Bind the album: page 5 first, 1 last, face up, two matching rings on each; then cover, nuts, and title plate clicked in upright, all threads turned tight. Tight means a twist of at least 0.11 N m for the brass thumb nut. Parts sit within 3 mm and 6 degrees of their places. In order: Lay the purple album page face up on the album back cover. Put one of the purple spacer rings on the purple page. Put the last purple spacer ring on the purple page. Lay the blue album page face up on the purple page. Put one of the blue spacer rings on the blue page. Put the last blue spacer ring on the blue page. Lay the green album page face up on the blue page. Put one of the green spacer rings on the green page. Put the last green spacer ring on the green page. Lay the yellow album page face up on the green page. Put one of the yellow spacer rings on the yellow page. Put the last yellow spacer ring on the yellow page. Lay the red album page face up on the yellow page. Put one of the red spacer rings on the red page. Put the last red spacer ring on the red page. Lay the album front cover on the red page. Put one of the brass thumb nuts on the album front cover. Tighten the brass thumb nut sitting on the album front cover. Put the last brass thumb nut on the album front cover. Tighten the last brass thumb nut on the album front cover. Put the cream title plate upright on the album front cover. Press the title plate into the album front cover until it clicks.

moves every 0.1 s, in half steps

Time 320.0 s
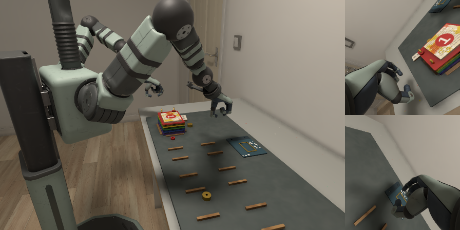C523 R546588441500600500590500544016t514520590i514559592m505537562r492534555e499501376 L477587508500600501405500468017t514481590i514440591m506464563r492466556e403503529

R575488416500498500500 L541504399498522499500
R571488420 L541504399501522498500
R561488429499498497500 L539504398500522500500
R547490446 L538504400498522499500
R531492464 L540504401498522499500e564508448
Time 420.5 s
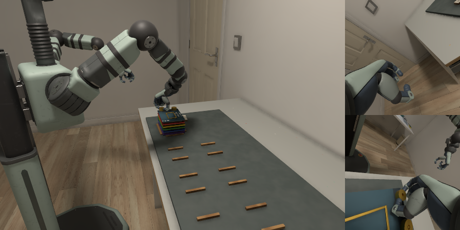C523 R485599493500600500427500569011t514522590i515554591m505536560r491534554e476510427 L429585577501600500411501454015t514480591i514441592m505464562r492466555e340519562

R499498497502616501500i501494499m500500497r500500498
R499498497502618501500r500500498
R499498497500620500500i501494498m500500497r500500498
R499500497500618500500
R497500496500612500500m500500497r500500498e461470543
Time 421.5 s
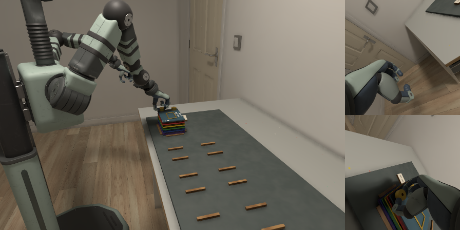C523 R485599492500600500592500540011t514523590i515555591m505537553r491534548e454496441 L429585577501600500411501454015t514480591i514441592m505464562r492466555e341519562

R500500500500618500500
R500500500500620500500r500501499
R500502500502620501500
R500502500502620501500
R500502500500608500500t501503499i500497499
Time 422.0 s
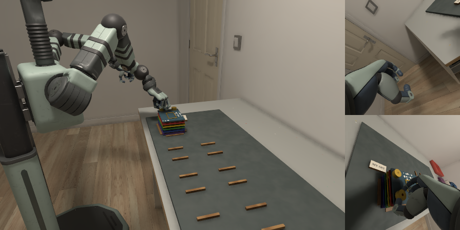C523 R485599492500600500580500440011t513523590i515555591m505537553r491536547e446506462 L429585577501600500411501454015t514480591i514441592m505464562r492466555e341518562

R500502500499584502500t501500500i500499500r500499501
R500502500501554503500t500499500i500501500
R498500499502526501500
Rt500498500i500501500
Ri500501500
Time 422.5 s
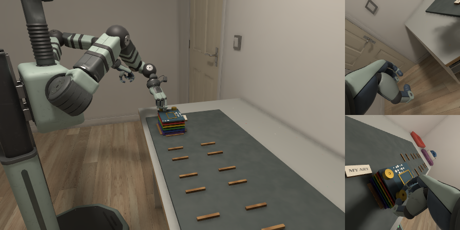C523 R485599492501600500547499412013t513522590i515556592m505537553r491535548e446514468 L429585576501600500411501454015t514480591i514441592m505464562r492466555e341519562

R499500497t500496500i500504500
Rt500497500
Ri500503500m500500501
R500502496m500499505r500499504
Rm500498506r500499505
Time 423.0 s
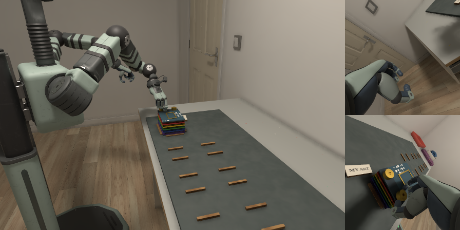C523 R485599492500600500547500412018t513518590i515560592m505537554r492534549e446514468 L429585577501600500411501454015t514480591i514441592m505464562r492466555e341519562

Rt501500500m500499506r500499505
Rm500500505r500500504
Ri499500500
R499498497500496500500
R499496497500476500500
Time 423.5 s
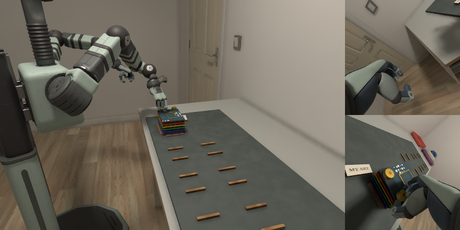C523 R485599492500600500548500412018t514518590i514560592m505536562r492534555e447514468 L429585577501600500411501454015t514480591i514441592m505464562r492466555e341519562

R500496496500450500500m500500501
R501498494500420500500
R500498496500396500500
R499498497502384501500
R499500497502382501500
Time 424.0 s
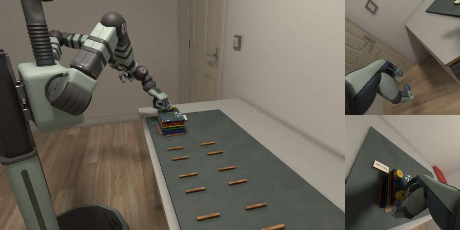C523 R485599492500600499595500468018t514518590i514561592m505536562r492534555e447502457 L429585576501600500411501454015t514480591i514441592m505464562r492466555e341519562

R501500498500382500500
R501500498500384500500e557476408
R501498498503390499500
R501498498503396499500e567502398
R499500497501398498500e554510409
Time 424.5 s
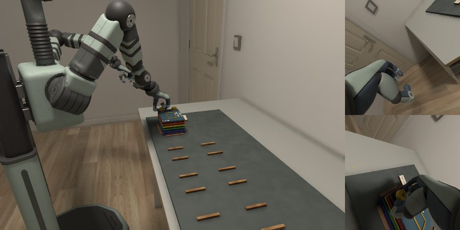C523 R485599492499600500583501555018t514518590i514560592m505536562r492534555e460496433 L429585577501600500411501454015t514480591i514441592m505464562r492466555e341518562

R498498499501398498500e541514429
R500498500501394498500
R500498500500388500500
R500498500500382500500
R500498500501380498500
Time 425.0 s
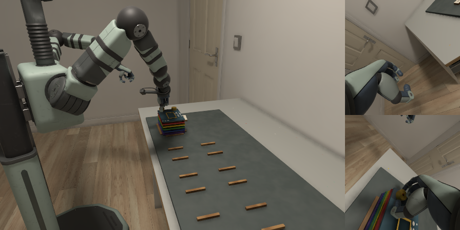C523 R485599492499600499493501600018t514518590i514560592m505536562r492534555e471503419 L429585576501600500411501454015t514480591i514441592m505464562r492466555e341519562

R498498499501380498500t500503500i500497500
R496500500500380500500t501505500i501495500
R496500498500388500500i501495500
R496500498500410500500t500503500i500496500
R496498495500448500500t499498500i500499499
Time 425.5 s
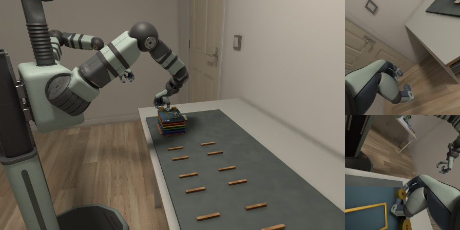C523 R485599493500600500413500549012t515522591i514557592m505536562r492534555e476512432 L429585577501600500411501454015t514480591i514441592m505464562r492466555e341519562

R496498495500502500500t499500499i500496498m500500499
R498500495500550500500t500504498i501494497m500500497r500500498
R500498496500590500500t500506498
R500498496500610500500i501495499m500500497r500500497
R500498496500618500500t501505499i501494499m500500497
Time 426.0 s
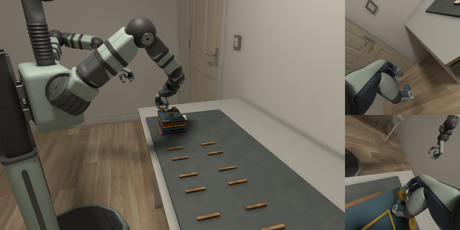C523 R485600492500600500444500583011t513523590i515555591m505536559r492534553e474507424 L429585576501600500411501454015t514480591i514441592m505464562r492466555e340519562

R500498496502620501500i501494498r500500498
R499498497502620501500t502505498m500500497r500500498e469466486
R499500497500618500500r500500498
R499500497500616500500m500500497r500500498e459470546
R499500497500612500500r500501498e474490556
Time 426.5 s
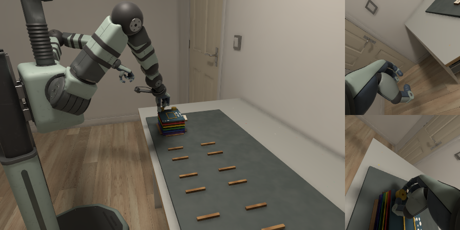C523 R485599492500600499545501589010t514523590i515555592m505536555r492534550e465498424 L429585576501600500411501454015t514480591i514441592m505464562r492466555e341519562

R499500497500606500500e471496575
R499500497500602500500m500501499r500501498
R501500498500606500500
R501500498500614500500t500504498m500501499r500501499
R501500498503620499500t500505498m500501499
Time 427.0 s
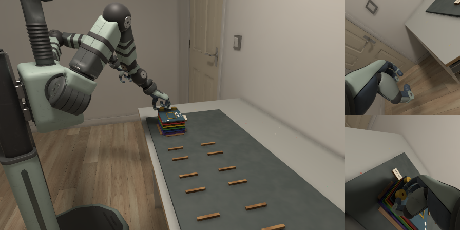C523 R485599492500600499599501514011t515523590i515555591m505537553r492535547e452498447 L429585577501600500411501454015t514480591i514441592m505464562r492466555e341519562

R501498498503622499500r500501499
R501498498500620500500
R501500498500618500500t501504498i501495498
R499500497502602501500t500502499i500498499
R499500497502578501500t501500500i500501500r500500501
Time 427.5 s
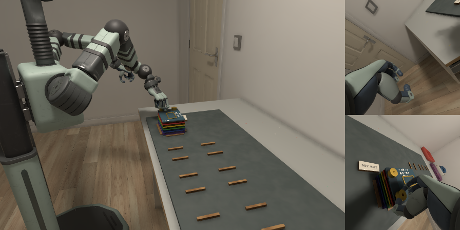C523 R485599492501600500564499423011t514523591i515555592m505538553r491536546e447510465 L429585577501600500411501454015t514480591i514441592m505464562r492466555e341518562

R499498497501544503500t500499500
R499498497500518500500t500498500
Ri500501500
Rt500497500i500502500
Rt500496500i500504500
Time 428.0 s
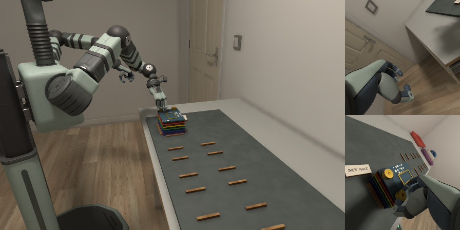C523 R485599492501600500547500412015t513521591i515557592m505538553r491536547e447514468 L429585576501600500411501454015t514480591i514441592m505464562r492466555e341518562

Rt500498500i499503500m500499502r500499502
R499500497502496501500m500500505r500499504
R500500496500478500500m500500505r500499504
R502500496500454500500m500500505r500499505
R502500496500422500500m500500504r500499504
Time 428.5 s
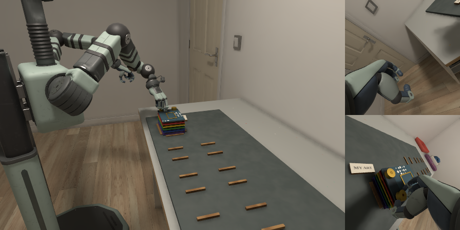C523 R485599492500600500560500420018t513518591i514560592m505537558r492535552e447511466 L429585577501600500411501454015t514480591i514441592m505464562r492466555e341518562

R500498496500398500500m500499504r500499503
R500498496500384500500
R499500497500382500500r500500501
R501500498502382501500m500500501
R500500500502382501500
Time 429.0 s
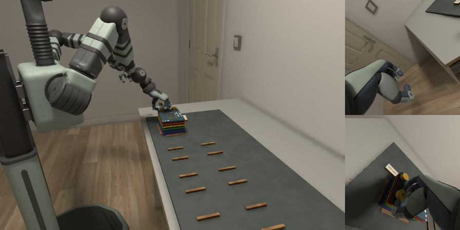C523 R485600492499600499600501507017t513518591i514560592m505536562r492534555e450498449 L429585576501600500411501454015t514480591i514441592m505464562r492466555e341518562

R501498498501388498500
R501498498501396498500e561500401
R499498497500400500500e558510406
R498498499500400500500e542512427
R500498500501398498500
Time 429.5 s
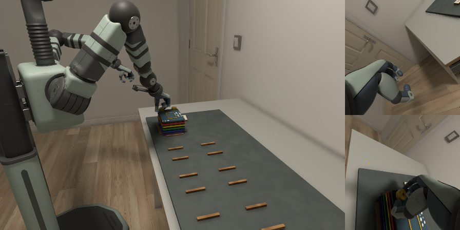C523 R485600492499600499553501585018t513518591i514560592m505537562r492534555e464497425 L429585576501600500411501454015t514480591i514441592m505464562r492466555e341519562

R499498502501392498500
R498500499500384500500
R500498500500380500500
R500498500501380498500t501502500i501498500
R496498498501380498500t501505500i501495500
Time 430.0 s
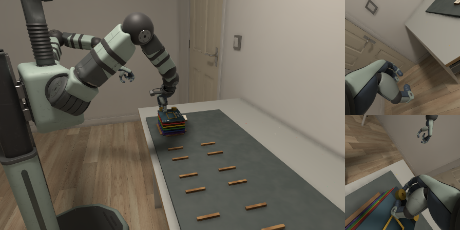C523 R485600492500600500456500590017t514519591i514559592m505537562r492534555e474506422 L429585576501600500411501454015t514480591i514441592m505464562r492466555e341519562

R495500497500386500500
R496500498499406502500i500496500
R497500496499438502500t500498499i500499499
R497500496500490500500t499501499i500496498m500500499r500500499
R497500496500540500500t500504498i501494497m500500497r500500497
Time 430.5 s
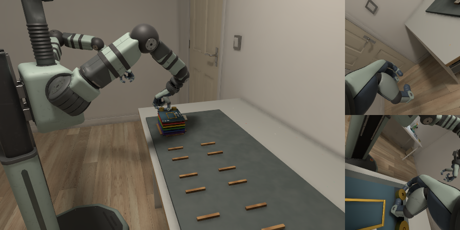C523 R485600493500600500410500544013t514521590i514556591m505537562r492534555e476513433 L429585577501600500411501454015t514480591i514441592m505464562r492466555e340519562

R498498495500584500500t500506498
R500498496500608500500t501506498i501494498m500500497
R500498496500618500500t501506498m500500497r500500498
R500498496502620501500r500500498
R497498496502620501500i501493498m500500497r500500498
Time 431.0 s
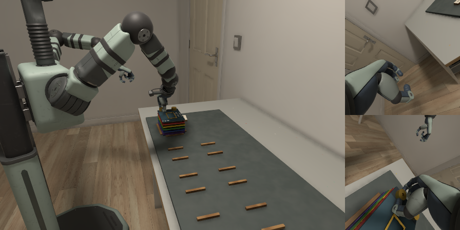C523 R485600492500600500469500595011t513523590i515555591m505537558r492534552e472504420 L429585576501600500411501454015t514480591i514441592m505464562r492466555e340519562

R497498496500620500500
R499500497500618500500t502505498m500500498r500500498e456466544
R499500497500616500500m500500498e473486554
R499500497500608500500e473496572
R498500499500602500500m500501498r500501498
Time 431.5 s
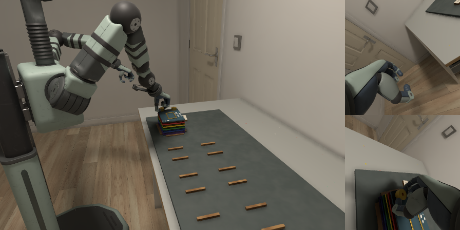C523 R485600492499600500573501569011t514523590i514555592m505537554r492534549e463497429 L429585576501600500411501454015t514480591i514441592m505464562r492466555e341519562

R498500499500606500500
R500498500500614500500
R500498500501620498500
R501498498499620497500r500501499e469544590
R501498498498620499500
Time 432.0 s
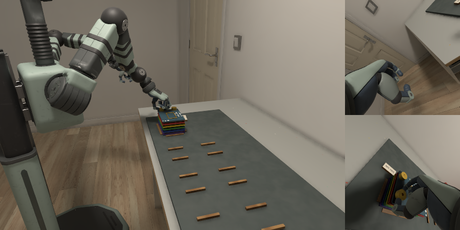C523 R485599492500600500597500476012t514522591i514555592m505538553r492535547e449501455 L429585577501600500411501454015t514480591i514441592m505464562r492466555e341518562

R501500498500622500500
R498500499500608500500t501503499i501497499
R498500499500584500500t501500500i500499500r500499501
R498500499502552501500t500499500i500501500
Re491514516
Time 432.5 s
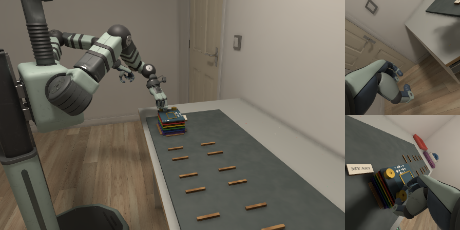C523 R485599492500600500549500413012t514522591i514556592m505538553r492535547e448514468 L429585577501600500411501454015t514480591i514441592m505464562r492466555e341518562

Rt500498500i500501500
R497498496t500498500i500502500
R499498497500500500500t499496500i499504500
Rt500498500
Rm500499504r500499503
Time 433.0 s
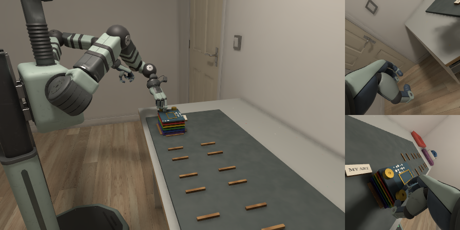C523 R485599492500600500547500412018t513518591i514559592m505538553r492535547e447514468 L429585577501600500411501454015t514480591i514441592m505464562r492466555e341518562

R500500496500482500500m500499506r500499505
R500500496500456500500m500499506r500500505
R500498496501424498500m500500505r500500505
R500498496501400498500m500500504
R500500496500386500500
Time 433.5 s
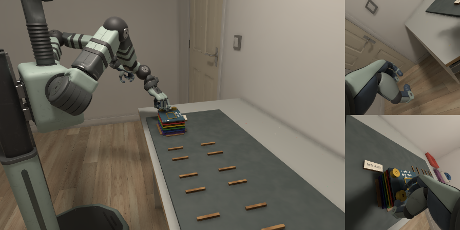C523 R485599492500600500583500445018t514518591i514560592m505536561r492534554e447505461 L429585577501600500411501454015t514480591i514441592m505464562r492466555e341518562

R499500497500382500500r500500501
R501500498500382500500
R500500500502382501500
R501498498502388501500
R501498498501396498500
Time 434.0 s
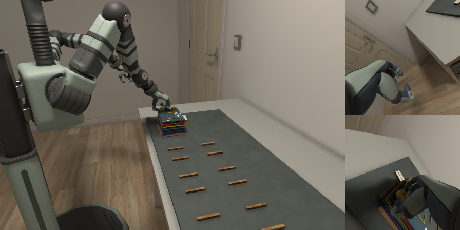C523 R485600492499600500593501536018t514518591i514560592m505536562r492534555e456496439 L429585577501600500411501454015t514480591i514441592m505464562r492466555e341518562

R501498498501400498500
R498498499501400498500e553518415
R498498499501398498500
R498498499501392498500
R500500500500384500500
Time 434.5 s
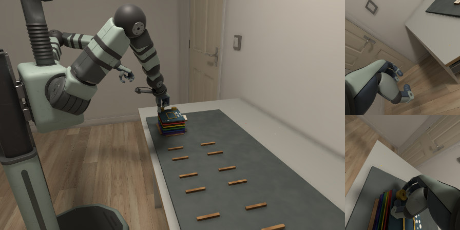C523 R485600492500600500520500598018t514518591i514560592m505536562r492534555e470501418 L429585576501600500411501454015t514480591i514441592m505464562r492466555e341519562

R501500498500380500500
R500498500501380498500t500502500i500498500
R496498500501380498500t501505500i501494500
R496498500500384500500
R496500498498404499500
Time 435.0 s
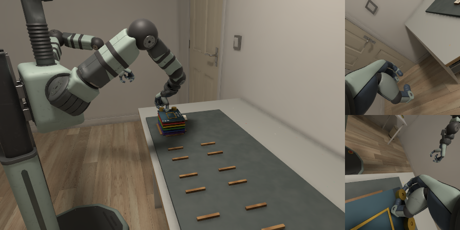C523 R485600493500600500424500565013t515521591i514557592m505536562r492534555e476511427 L429585576501600500411501454015t514480591i514441592m505464562r492466555e341519562

R497500496498434499500t499498500i500498499
R497500494500486500500t499501499i501496498m500500499r500500499
R498500495499536502500t499503498i501495497m500500497r500500497
R500498496499580502500t500503499i501497499
R500498496502606501500i501496499m500500497
